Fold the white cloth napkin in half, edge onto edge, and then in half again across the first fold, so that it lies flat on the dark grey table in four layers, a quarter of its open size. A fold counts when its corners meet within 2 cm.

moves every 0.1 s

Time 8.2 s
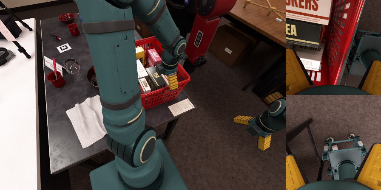C556 R613643296500600500543500410087e580538242 L528624354500600500544500410087e485516311

hold
R500498500 L500498500
R500492500e500492500 L500492500e500492500
R500485500e500484501 L500485500e501484501
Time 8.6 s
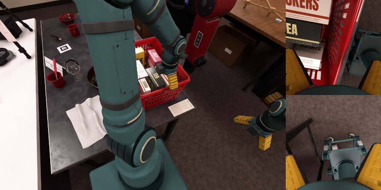C556 R613643296500600500543500410087e580539242 L528624354500600500544500410087e485517311

R500478500e500478500 L500478500e500478500
R500475500e499477498 L500475500e498478497
R500474500e499477498 L500474500e498478497
R500478500e500479500 L500478500e499479499
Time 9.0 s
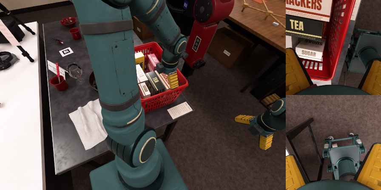C556 R613641296500600500543500410087e580538241 L528622354500600500544500410087e484516310

R500480500e500480500 L500480500e500480501
R500480500e500479500 L500480500e500479500
R500479500e500479500 L500479500e500479500
R500478500e500479500 L500478500e500479500
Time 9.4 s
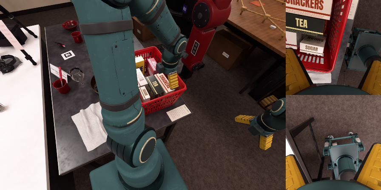C556 R613641296500600500543500410087e579538241 L528622354500600500544500410087e484516310

R500480500e500480500 L500480500e500480500
R500482500e501481501 L500482500e501480501
R500487500e502483503 L500487500e503481505
hold
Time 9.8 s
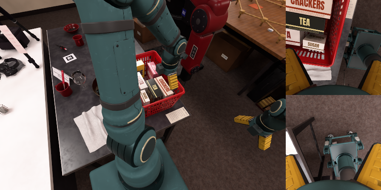C556 R613643296500600500543500410087e580538242 L528624354500600500544500410087e485516311

hold
hold
R500498500
hold
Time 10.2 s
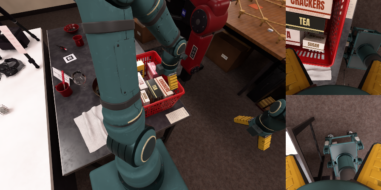C556 R613643296500600500543500410087e580538242 L528624354500600500544500410087e485516312

L498500500500499500489
L486504499499494500500
L471508498497488500478
L458512496497485500500
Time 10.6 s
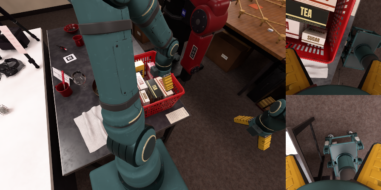C556 R613643296500600500543500410087e580538242 L519627353500600497554498416081e483515311

L452514496497485500468
L449516495497486500500
L450516494496486500487
L451518494496485501500
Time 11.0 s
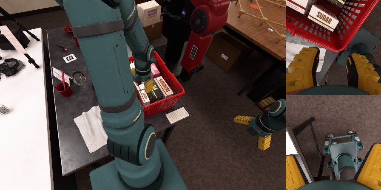C556 R613643296500600500543500410087e580538242 L498634350502600492571493430044e480515309

L451521493497485501487
L454524491497486501500
L457527490497485501494
L461531487497485500500
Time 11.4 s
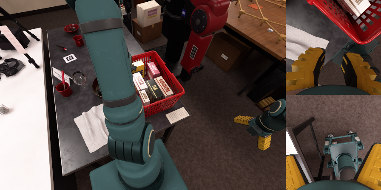C556 R613643296500600500543500410087e580538242 L478645346503599488585491448029e479518316

L465535484497486500500
L473538480497486501500
L481540476497486501500
L488542472497485501500
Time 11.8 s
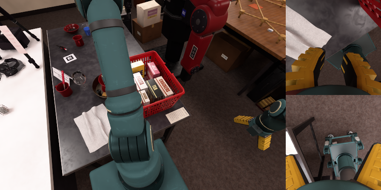C556 R613643296500600500543500410087e580538242 L468662337506599484594489468029e476529331

L494543470497485500500
L498541471497486500500
L499537473497486500500
L500521484499491500500
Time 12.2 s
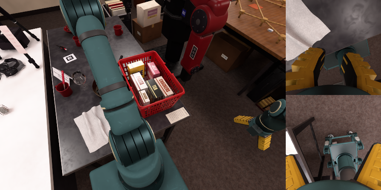C556 R613643296500600500543500410087e580538242 L467679325509598481599488489029e461545341

L500507495500497500500
L501500500
hold
L500502499
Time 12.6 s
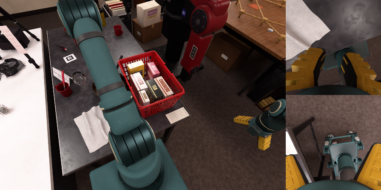C556 R613643296500600500543500410087e580538242 L467679324509598482599489489029e458547341

L500516496503500502500
L501530493507500503500
L502536493508500504500
L503536493509500504500
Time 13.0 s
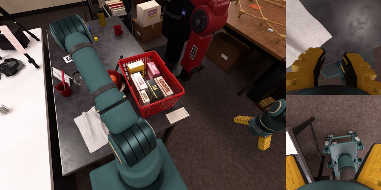C556 R613643296500600500543500410087e580538242 L468692322504599490599494488029e446561343

L504531494509500504500
L503524495509500504500e474540497
L501513497
hold
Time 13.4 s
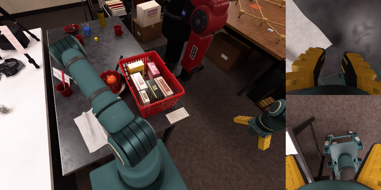C556 R613643296500600500543500410087e580538242 L468701320500600500599500488029e436577342

hold
hold
L488511501
L477522502
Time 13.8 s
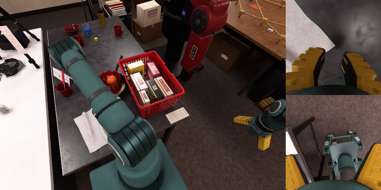C556 R613643296500600500543500410087e580538242 L465704320500600500599500488029e435578342

L480526501
L492523501
L499514500
L500505500
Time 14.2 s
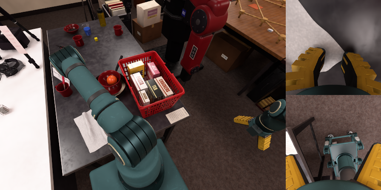C556 R613643296500600500543500410087e580538242 L462711320500600500599500488029e431586341

hold
hold
L500502500
L500504500
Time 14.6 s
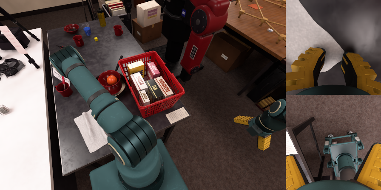C556 R613643296500600500543500410087e580538242 L461712320500600500599500488029e431586341

hold
L500504500500500500497
hold
hold
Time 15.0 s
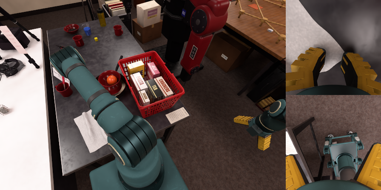C556 R613643296500600500543500410087e580538242 L461712320500600500599500488028e431587341

hold
hold
hold
L500503501500500500492
hold
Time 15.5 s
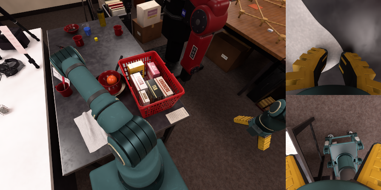C556 R613643296500600500543500410087e580538242 L461712320500600500599500488022e431587341

hold
hold
L500503500500500500493
hold
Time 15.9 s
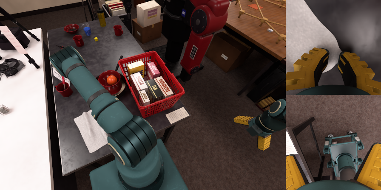C556 R613643296500600500543500410087e580538242 L461712320500600500599500488018e431587341

hold
hold
L500502501500500500493
hold
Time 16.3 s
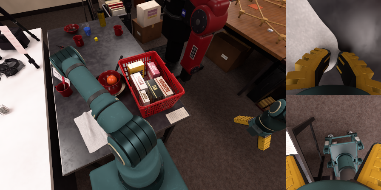C556 R613643296500600500543500410087e580538242 L461712320500600500599500488013e431587341

hold
hold
hold
L500502500500500500496
L500502500500500500509
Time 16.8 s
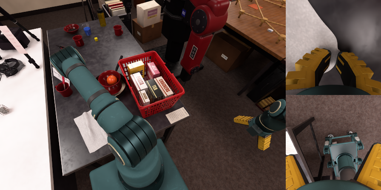C556 R613643296500600500543500410087e580538242 L461712320499600500599501488011e431587341

hold
hold
hold
hold
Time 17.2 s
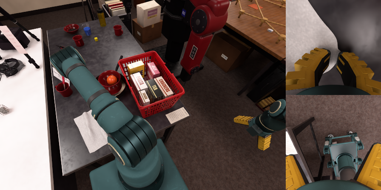C556 R613643296500600500543500410087e580538242 L461712320499600500599501488013e431587341

hold
hold
L500502500500500499492
L500502500500500499492
L500502500500500500492
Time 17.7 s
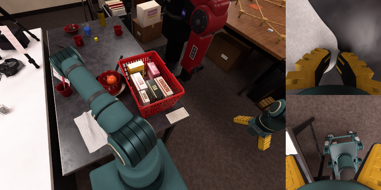C556 R613643296500600500543500410087e580538242 L461712320500600500599500488007e431587341

L500502500500500500493
hold
hold
hold
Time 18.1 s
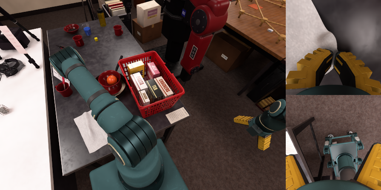C556 R613643296500600500543500410087e580538242 L461712320500600500599500488005e431587341

hold
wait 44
L501498501
L501492501e500492498
L504480503e504478499
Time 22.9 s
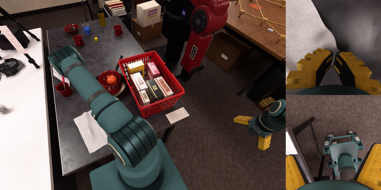C556 R613643296500600500543500410087e580538242 L462709321500600500599500488005e431585340

L507472504500500500495e510468502
L506480504e509478502
L502493502e503492500
Le500499500
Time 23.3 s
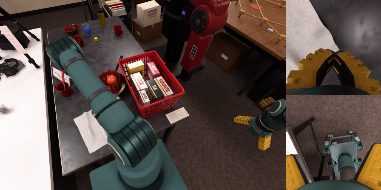C556 R613643296500600500543500410087e580538242 L463702322500600500599500488000e434577341

hold
hold
L501500500
hold
L500500500
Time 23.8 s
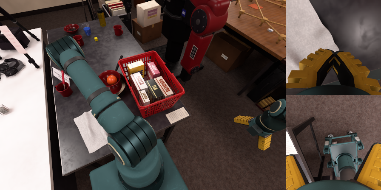C556 R613643296500600500543500410087e580538242 L464702322500600500599500488000e434577341

L499500499500500500530
L494501497
L489503495
L491512496
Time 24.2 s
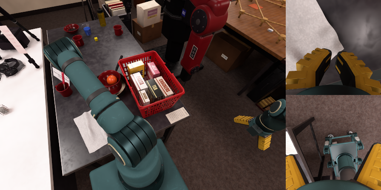C556 R613643296500600500543500410087e580538242 L461704321500600500599500488021e433577340

L497520498
L500521500
L500518500
L500510500
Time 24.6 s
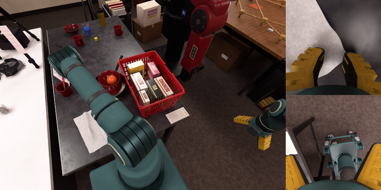C556 R613643296500600500543500410087e580538242 L460711320500600500599500488031e431586340

hold
hold
hold
L500503500499500500490
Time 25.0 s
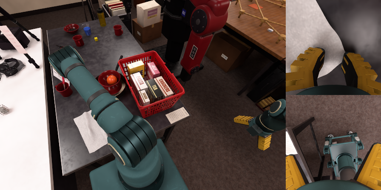C556 R613643296500600500543500410087e580538242 L460711320500600500599500488031e431586341

L500503500499500500490
L500503500500500500490
hold
hold
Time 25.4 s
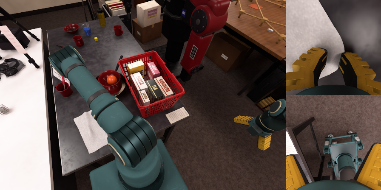C556 R613643296500600500543500410087e580538242 L460711320500600500599500488023e431586341

hold
L500503501500500499493
hold
hold
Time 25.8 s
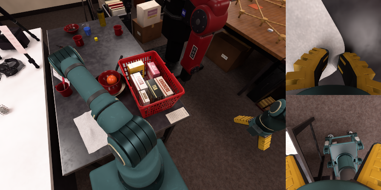C556 R613643296500600500543500410087e580538242 L460712320500600500599500488018e431586341

hold
L500503500500500500492
hold
hold
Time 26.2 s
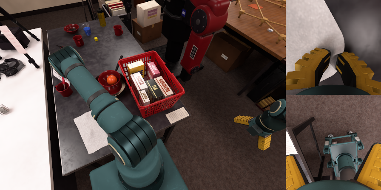C556 R613643296500600500543500410087e580538242 L460712320500600500599500488013e431586341

hold
hold
L500502500500499500496
L500502500500499500509
hold
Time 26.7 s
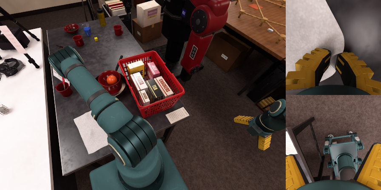C556 R613643296500600500543500410087e580538242 L460712320500600500599500488011e431586340

hold
hold
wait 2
L500502500500500500492
L500502500500500500492
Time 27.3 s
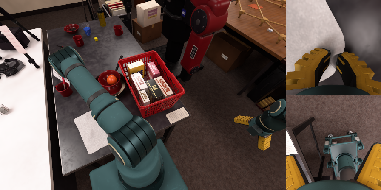C556 R613643296500600500543500410087e580538242 L460712320500600500599500488013e431586340

L500503500499500500492
hold
hold
hold
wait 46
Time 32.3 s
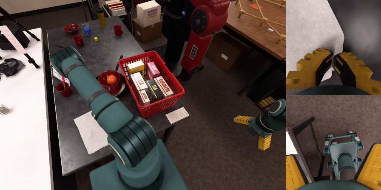C556 R613643296500600500543500410087e580538242 L460712320500600500599500488006e431586341

L500498501
L501492501
L504481503e502480497
L507472505e507470498
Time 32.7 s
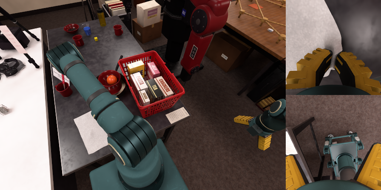C556 R613643296500600500543500410087e580538242 L461706321500600500599500488007e432582340

L505480503e507478500
L503493501e503492501
hold
hold
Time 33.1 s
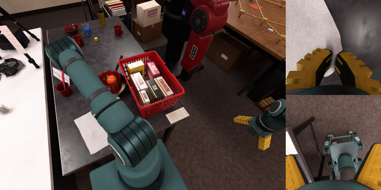C556 R613643296500600500543500410087e580538242 L463703322500600500599500488007e434577340

L500500500
hold
L497496498500497500500
L493486494500491500500
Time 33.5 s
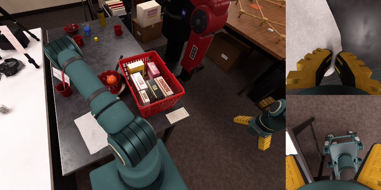C556 R613643296500600500543500410087e580538242 L462701321500600499600500492007e433576340

L490479490500485499500
L488476487499483498500e498471484
L487477486497483498500e503469487
L485479485495483497500e501471483
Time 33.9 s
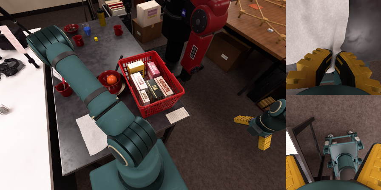C556 R613643296500600500543500410087e580538242 L456691316503600497599498517007e432564333

L483484483495483496500e495477480
L481488480497483497500e491484478
L480493479499484498500e487491477
L480498479500484500500e487497480
